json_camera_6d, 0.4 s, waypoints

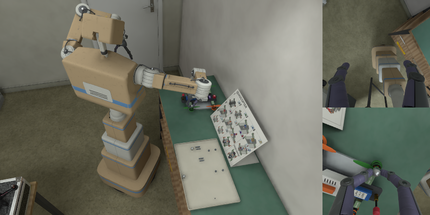R 229 -14 1622, 1 66 75, -89 35 -29, 13, tips 0 -15 146, 0 15 146. L -298 -406 1708, 1 66 75, 91 30 -28, 126, tips 0 75 146, 0 -74 147. Base. Camera 1293, -1 -66 -75
{"right": {"position": [0.229, -0.014, 1.622], "rotation": [0.453, 0.665, -0.594, -0.891, 0.349, -0.290], "gripper": 0.013, "thumb": [0.000, -0.015, 0.146], "index": [0.000, 0.015, 0.146]}, "left": {"position": [-0.298, -0.406, 1.708], "rotation": [0.410, -0.689, 0.597, 0.912, 0.302, -0.278], "gripper": 0.126, "thumb": [0.000, 0.075, 0.146], "index": [0.000, -0.074, 0.147]}, "base": [0.000, 0.000, 0.000]}

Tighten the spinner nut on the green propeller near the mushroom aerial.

{"right": {"position": [0.228, -0.015, 1.622], "rotation": [-0.448, 0.677, -0.584, -0.894, -0.326, 0.308], "gripper": 0.000, "thumb": [0.000, -0.002, 0.140], "index": [0.000, -0.002, 0.139]}, "left": {"position": [-0.298, -0.406, 1.708], "rotation": [0.410, -0.689, 0.597, 0.912, 0.302, -0.278], "gripper": 0.126, "thumb": [0.000, 0.075, 0.146], "index": [0.000, -0.074, 0.147]}, "base": [0.000, 0.000, 0.000]}
